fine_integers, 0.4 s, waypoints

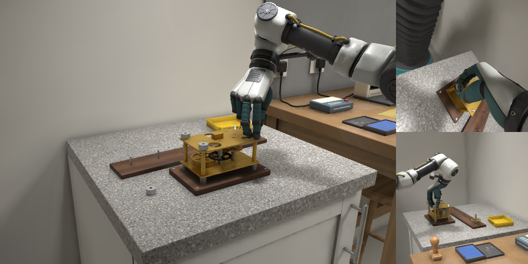R 440 -407 975, 0 1 -100, 4 100 1, 12, tips 13 33 125, 24 60 125, 6 59 125, -10 43 56, -22 41 51. Base. Camera 198 306 1227, 45 -83 -32, -88 -48 0
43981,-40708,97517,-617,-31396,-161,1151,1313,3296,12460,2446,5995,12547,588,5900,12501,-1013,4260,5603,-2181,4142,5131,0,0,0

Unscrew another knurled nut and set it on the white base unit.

43885,-40756,97525,-1698,-31338,-30,0,1481,3833,12345,2360,5690,12454,584,5732,12419,-1062,4215,5637,-2111,4060,5220,1,-5,3
